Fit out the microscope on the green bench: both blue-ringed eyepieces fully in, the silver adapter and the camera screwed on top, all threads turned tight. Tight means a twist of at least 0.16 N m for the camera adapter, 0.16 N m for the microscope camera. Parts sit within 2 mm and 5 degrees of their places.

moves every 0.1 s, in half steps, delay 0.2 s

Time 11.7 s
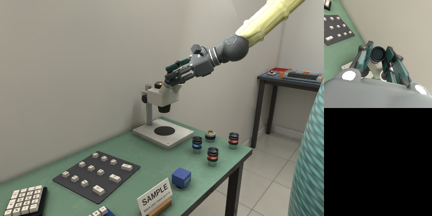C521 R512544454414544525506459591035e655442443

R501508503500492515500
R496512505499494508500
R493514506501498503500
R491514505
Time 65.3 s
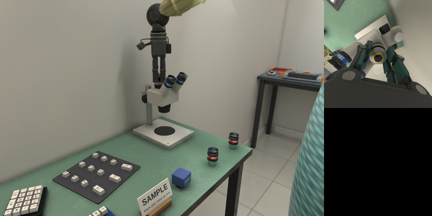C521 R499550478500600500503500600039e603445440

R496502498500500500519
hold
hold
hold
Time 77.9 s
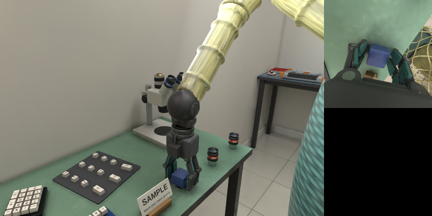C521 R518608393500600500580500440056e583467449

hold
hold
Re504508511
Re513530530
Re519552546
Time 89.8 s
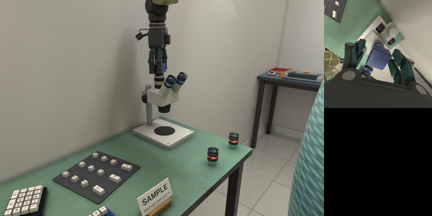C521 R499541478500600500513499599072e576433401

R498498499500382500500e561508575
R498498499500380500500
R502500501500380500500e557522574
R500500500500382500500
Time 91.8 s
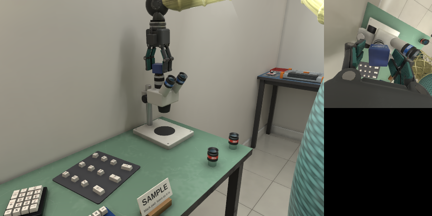C521 R499540478500600500586500448072e616465461

hold
R496500500500504500500
R498500499500538500500e498494495
R498500499499580502500
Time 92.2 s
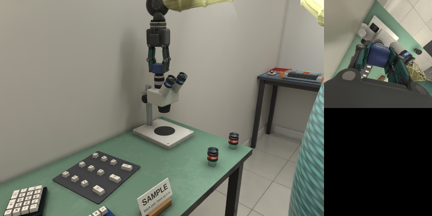C521 R499540478500600500593500463044e617467463

R498500499499604502500
R496500498500610500500e488460468
R496500498500610500500
R496500498499612502500e485460465
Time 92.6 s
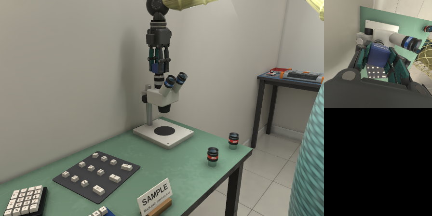C521 R499540478500600500556500417044e616462459

R496500498500614500500
R496500498499614502500e478458455
R496500498499616502500
R496500498499618502500e472458450
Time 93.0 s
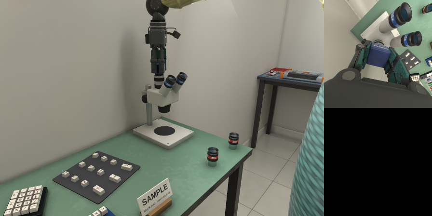C521 R499540478500600500476500403044e612454451

R496500498500620500500
R496500498500620500500e464460442
R496500498499620502500
R496500498499620502500
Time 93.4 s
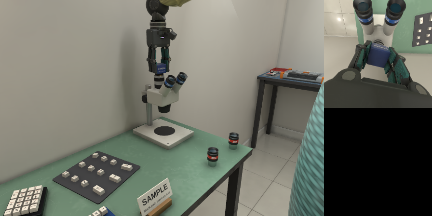C521 R499540478500600500410500457044e606444440

R496500498500620500500e454468431
R496502498500620500500
R496502498502620501500e449476429
R496502498502620501500
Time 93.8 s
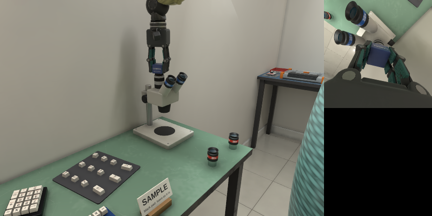C521 R499540479500600499410500544044e597437427

R496502498500620500500
R496502498500620500500e438494424
R496502498501620498500
R496502498501620498500e436504428
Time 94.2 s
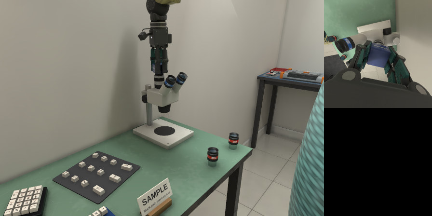C521 R499540478500600499478501598044e586433412

R496502498500604500500
R496502498500560500500
hold
hold
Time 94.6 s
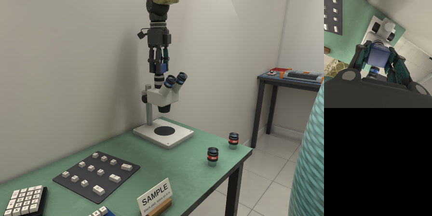C521 R499540478500600499555501584044e573433398

R498502499500500500528
hold
hold
hold
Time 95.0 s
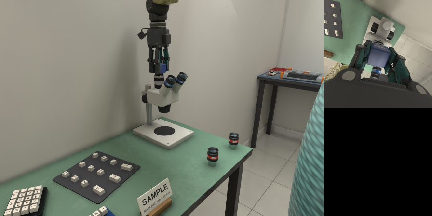C521 R499540478500600500558500582050e572434396

R500500500500498500500
R498500499500470500500
R498500499500432500500
R502498501500402500500e553492557
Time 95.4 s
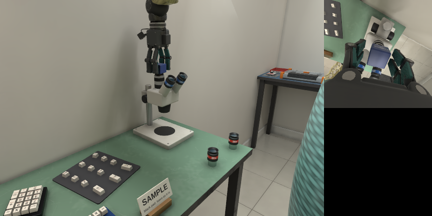C521 R499540478500600500555500583072e572434396

R502498501500388500500
R500498500500382500500e562502572
R498500499500382500500
R500500500500382500500e559514574
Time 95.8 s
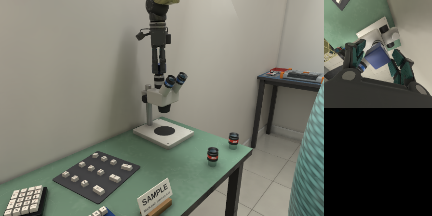C521 R499540478500600500495500600072e581432407

R500500500500380500500
R500500500500380500500e553524572
R501500498500380500500
R501500498500382500500e546532569
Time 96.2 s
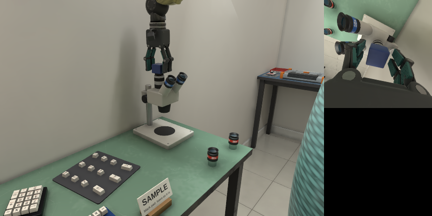C521 R499540478500600500412500548072e594435422

R500500500501382498500
R500500500501382498500e539542565
R498500499500382500500
R500500500500384500500
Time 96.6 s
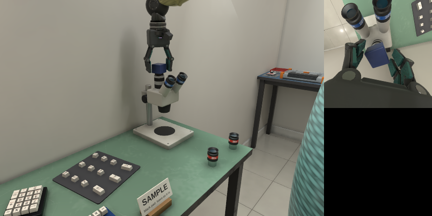C521 R499540478500600500408500461072e604442436

R500500500500386500500e525544551
R499500497501386498500
R500500500501386498500e521546547
R500500500500388500500
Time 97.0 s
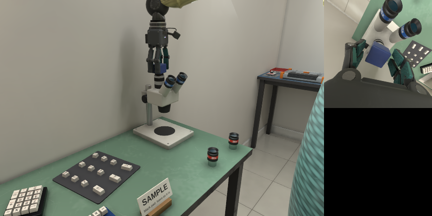C521 R499540478500600500471500404072e611451448

R500500500500390500500
R499500497500396500500e511540534
R499500497500408500500
R500502500500430500468
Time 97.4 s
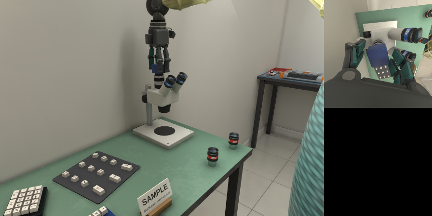C521 R499540479500600500551500414072e615460457

R500500500500464500500
hold
hold
hold
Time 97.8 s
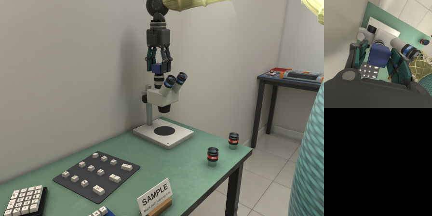C521 R499540479500600500582500443049e616465461

hold
R498500499502516501495e498500499
R497500501500552500500
R497500501500586500500
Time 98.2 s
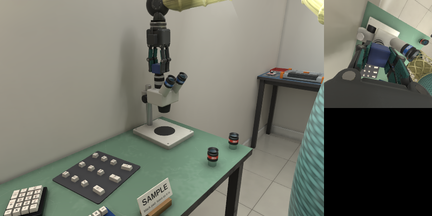C521 R499540478500600500581500441044e616465461

R498500499500604500500e487460470
R498500499500610500500
R498500499500612500500e484460462
R496500498500614500500
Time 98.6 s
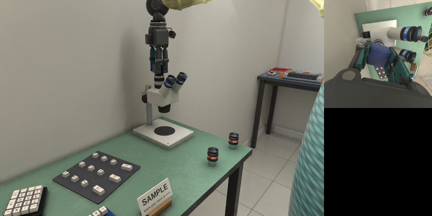C521 R499540478500600500530500405044e615460457

R498500499500614500500e478458455
R498502499500614500500
R496502498499616502500e472458450
R496502498499618502500
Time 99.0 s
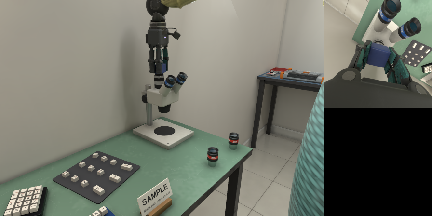C521 R499540478500600500448500415044e611451448

R496502498499618502500e465460441
R496502498500620500500
R496502498500620500500e459466436
R496502498502620501500
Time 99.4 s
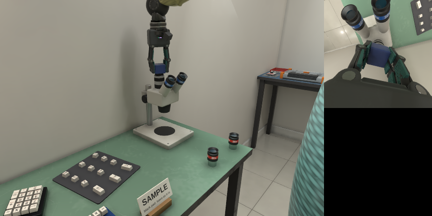C521 R499540479500600500401500486044e604442437

R496502498500620500500e452474430
R496502498500620500500
R496502498502620501500e445482427
R496502498502618501500
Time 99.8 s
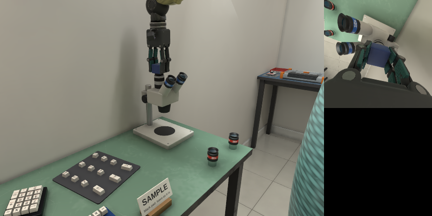C521 R499540479500600499428501569044e594435423

R496504498502618501500
R496504498502618501500e437500426
R496504498502606501500
R496504498500586500500
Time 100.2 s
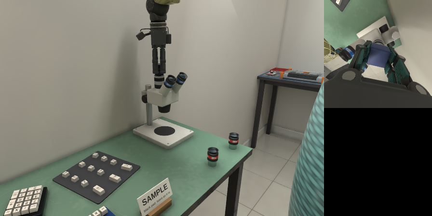C521 R499540478500600499509501600044e582433407

R496504498500550500500
R496504498502518501500
hold
hold
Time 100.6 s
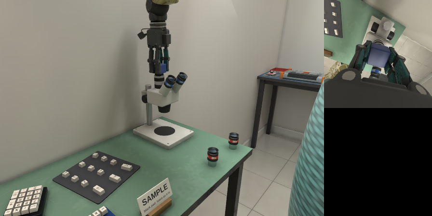C521 R499540478500600500557500582044e572434396

R496504498500498500528
hold
hold
hold
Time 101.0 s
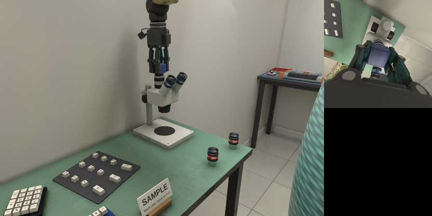C521 R499540478500600499558500582047e572434396

R500498500502500501500
hold
R500500500500482500500
R500500500500442500500e533492539
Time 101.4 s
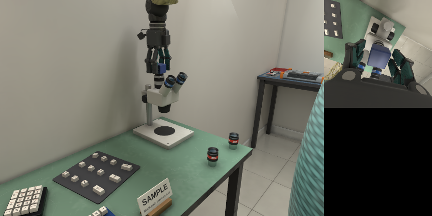C521 R499540478500600500558500582072e572434396

R502500501500410500500
R502498501500390500500e559496568
R501498498501382498500
R498498499501380498500e561508575
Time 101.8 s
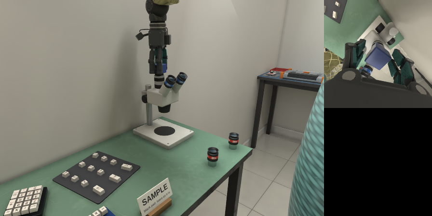C521 R499541478500600500513500599072e578432402

R500500500498382499500
R502500501498382499500
R500500500500380500500e553524572
R499500497500380500500
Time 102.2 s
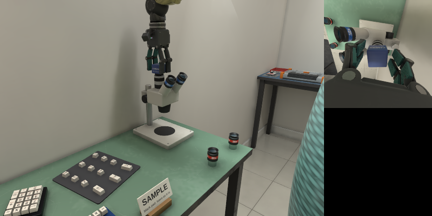C521 R499540479500600500430500572072e591434418

R500500500500382500500e546534569
R500500500500382500500
R500500500500382500500e539540565
R499500497501382498500
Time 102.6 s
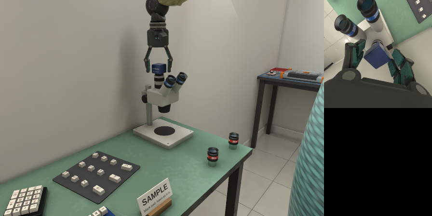C521 R499541478500600500401500490072e601440433

R498502499501382498500e529544557
R498500499500384500500
R500500500500386500500e526546549
R501500498500388500500
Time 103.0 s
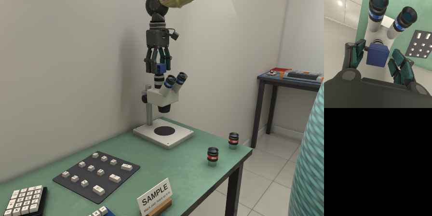C521 R499541478500600500446500416072e609448446

R500500500501388498500e518544543
R500500500501390498500
R500502500500394500500e513542534
R499500497500404500500
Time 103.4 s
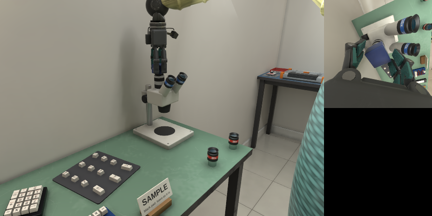C521 R499540478500600500527500404072e614458455

R500500500500420500468
R498498499500454500500e504520515
R501500498500484500500
R500500500
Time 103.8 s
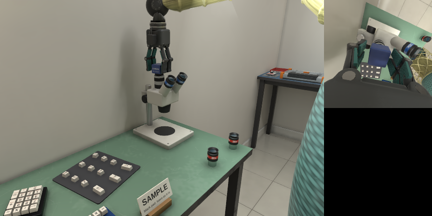C521 R499541479500600500580500440058e616465461

R497500501500508500500
R497500501500542500500
R497500501500578500495
R497502501500600500500e491464472
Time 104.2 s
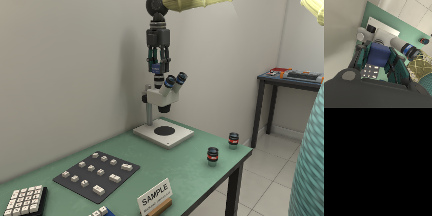C521 R499541478500600499579499438044e616466462

R497502501500610500500
R500502500500612500500e485460465
R498502499500614500500
R498502499500614500500e479458458
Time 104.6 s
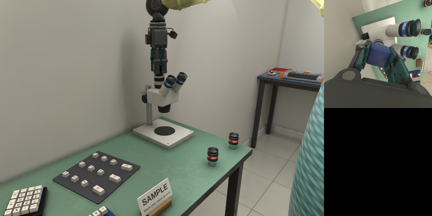C521 R499541478500600499516499401044e614459456

R498502499500616500500
R499502497499616502500e474458451
R499502497500618500500
R499502497500620500500e466460443
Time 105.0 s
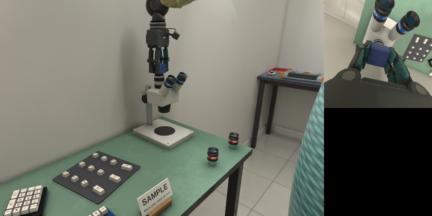C521 R499541479500600500436500423044e610450447

R497502497500620500500
R497502497499620502500
R497502497499620502500e455466434
R497502497500620500500
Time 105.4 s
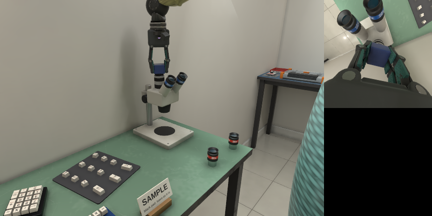C521 R499541479500600500400500502044e603441435

R497502497500620500500e449476429
R495502496500620500500
R495504498500620500500e442486428
R495504498502620501500
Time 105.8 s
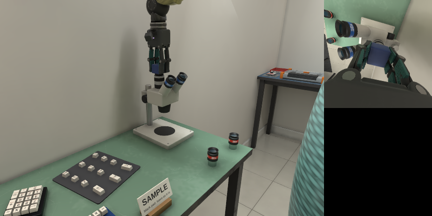C521 R500540479500600500439500579044e593435421

R495504498502620501500e439496427
R495504498500610500500
R496504500500592500500
R496504500502562501500
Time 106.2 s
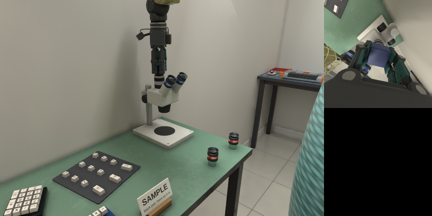C521 R500540478500600500513500599044e580432405

hold
R496504500500506500500
hold
R496504500502500501528
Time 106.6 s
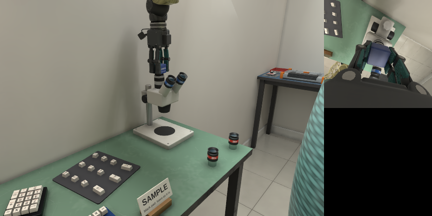C521 R500540478500600500557500582044e573433397

hold
hold
hold
hold
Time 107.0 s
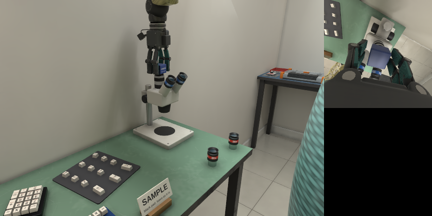C521 R499541478500600500557500582072e572433397

R500498500500474500500
R500500500500434500500e538494543
R500500500498404499500
R502500501500390500500e558500570
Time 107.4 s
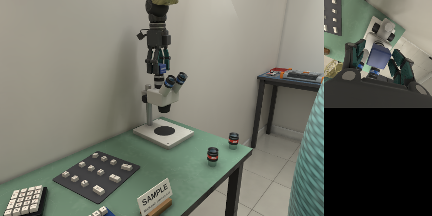C521 R499541478500600500545500589072e573433398

R498498499500382500500
R499498497501382498500e560510573
R500500500500382500500
R500500500500380500500
